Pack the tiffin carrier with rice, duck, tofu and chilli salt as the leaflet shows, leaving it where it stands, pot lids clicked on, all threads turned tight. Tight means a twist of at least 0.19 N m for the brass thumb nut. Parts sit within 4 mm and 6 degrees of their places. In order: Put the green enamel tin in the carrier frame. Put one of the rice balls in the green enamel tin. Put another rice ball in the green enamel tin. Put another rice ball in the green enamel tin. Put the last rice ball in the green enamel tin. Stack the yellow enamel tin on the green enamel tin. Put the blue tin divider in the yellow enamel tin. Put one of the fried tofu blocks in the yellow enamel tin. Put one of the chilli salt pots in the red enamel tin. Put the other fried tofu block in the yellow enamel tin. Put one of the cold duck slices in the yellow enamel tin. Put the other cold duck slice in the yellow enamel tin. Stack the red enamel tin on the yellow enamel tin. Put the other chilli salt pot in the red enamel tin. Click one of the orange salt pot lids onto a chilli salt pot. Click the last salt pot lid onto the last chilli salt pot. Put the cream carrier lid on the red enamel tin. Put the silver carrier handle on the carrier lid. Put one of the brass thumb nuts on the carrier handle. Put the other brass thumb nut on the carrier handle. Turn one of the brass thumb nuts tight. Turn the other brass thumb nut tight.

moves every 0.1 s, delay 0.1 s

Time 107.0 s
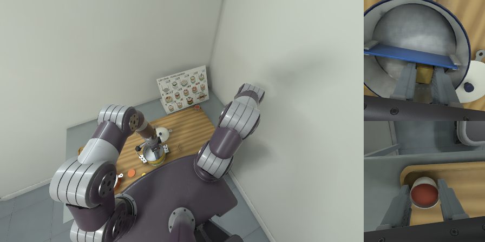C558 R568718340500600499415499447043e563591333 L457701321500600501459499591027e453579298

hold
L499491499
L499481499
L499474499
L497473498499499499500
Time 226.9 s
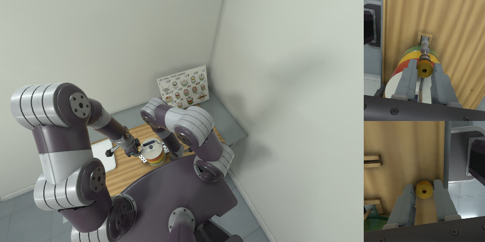C558 R493718304500600500553500415031e476593315 L436674306500600500459500591025e437550288

R500500499
R500500499500500500488
hold
hold
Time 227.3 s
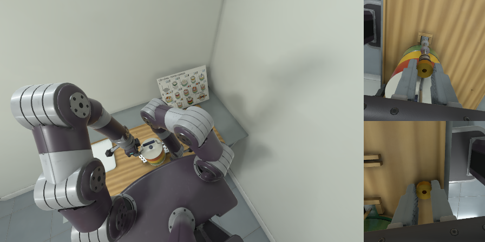C558 R493718304500600500553500415024e476593315 L436674306500600500459500591025e437550288

R501499499
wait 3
R500490499
R500479499
R500463500500501500500
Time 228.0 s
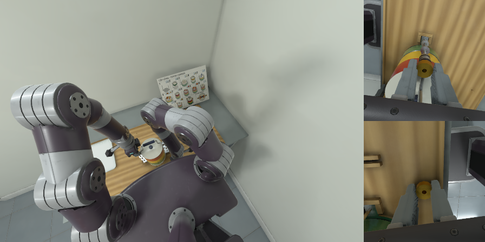C558 R493715304500600500553500415024e477589315 L436674306500600500459500591025e437550288

R499449501500502499500
R494442505500503499500
R489441509499503499500
R484443515499504500500
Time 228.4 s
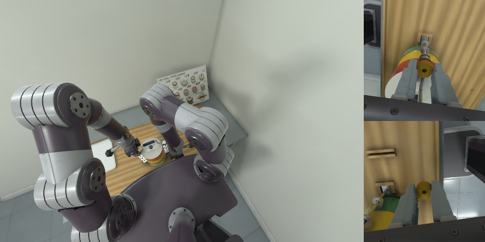C558 R491694306500600500550500413024e486563309 L436674306500600500459500591025e437550288

R479446520500504500500
R475451524500504499500
R472457525499504499500
R474467524500504500500
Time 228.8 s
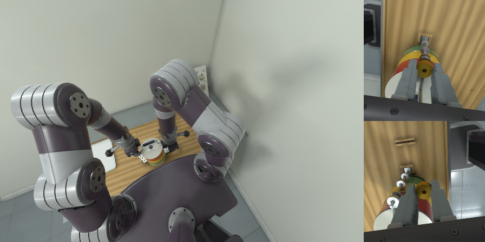C558 R482672315500600500545500411024e498546303 L436674306500600500459500591025e437550288

R478479521500503500500
R486493514
R492503507500501500500
R497504502
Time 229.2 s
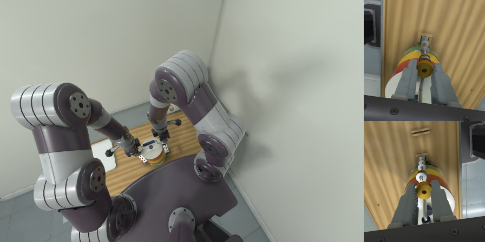C558 R474666323501600499542499409024e498546304 L436674306500600500459500591025e437550288

hold
hold
hold
R500501499501500500500
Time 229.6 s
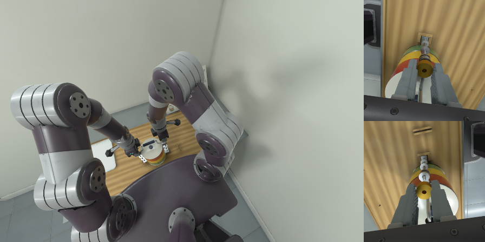C558 R473667323500600499541499409024e497546304 L436674306500600500459500591025e437550288

R500504499
R500505499
R500504500
R501504499
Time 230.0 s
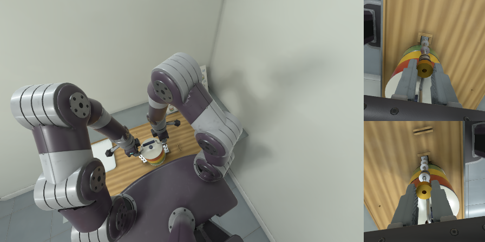C558 R473668323500600500541500409024e496547305 L436674306500600500459500591025e437550288

R501505499
R501505498
R501505499
R500505499
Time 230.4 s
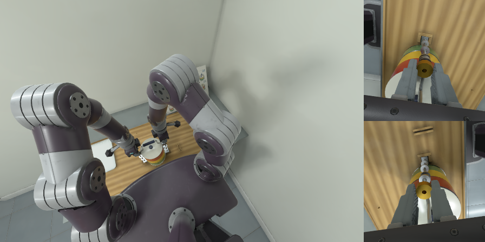C558 R473671323500600500541500409024e494549306 L436674306500600500459500591025e437550288

R500504499
R500504499
R500505499
R500505499
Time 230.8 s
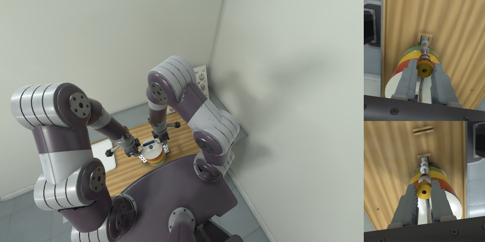C558 R473673323500600500541500409024e493551307 L436674306500600500459500591025e437550288

R500498499
hold
hold
hold
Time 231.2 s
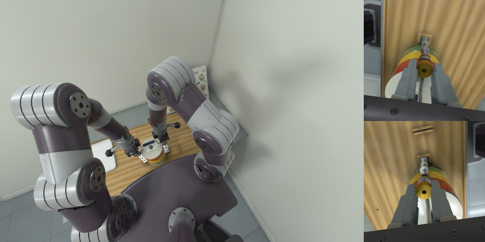C558 R473673323500600500541500409024e493550307 L436674306500600500459500591025e437550288

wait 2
R501500501
R501501501
R501501499
R502501497
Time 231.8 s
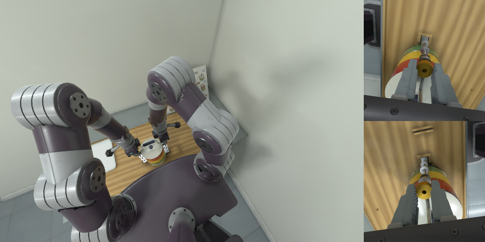C558 R473673323500600500541500409024e493550308 L436674306500600500459500591025e437550288

R500501497
R499500499
R501499501
R504499501
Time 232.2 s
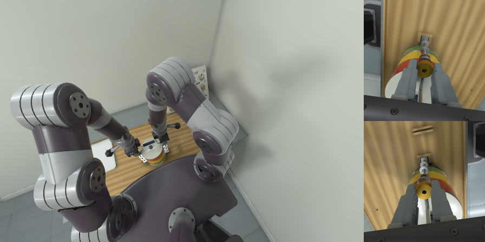C558 R473674323500600500541500409024e493551307 L436674306500600500459500591025e437550288

R502499500
hold
R500500499
hold
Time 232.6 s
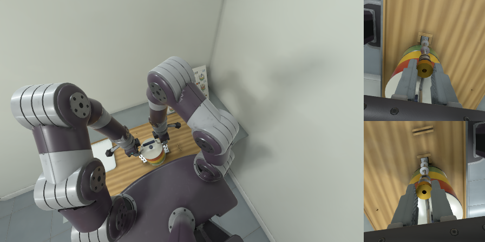C558 R474674323500600500541500409024e493551308 L436674306500600500459500591025e437550288

hold
hold
hold
R500502499500500501500
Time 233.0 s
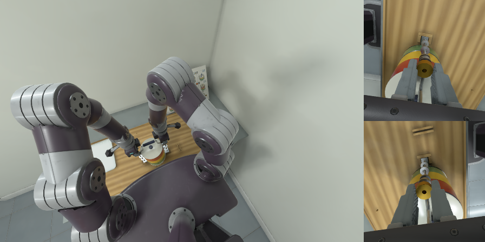C558 R473674323500600500541500409024e493551307 L436674306500600500459500591025e437550288

R500504499
R500504499
R500502499
hold
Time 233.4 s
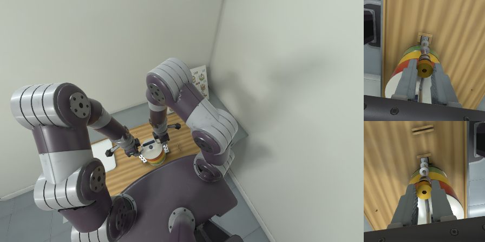C558 R473676323500600500541500409024e492552308 L436674306500600500459500591025e437550288

R500499499
hold
hold
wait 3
R500499500500522500492 L500499499500522500490
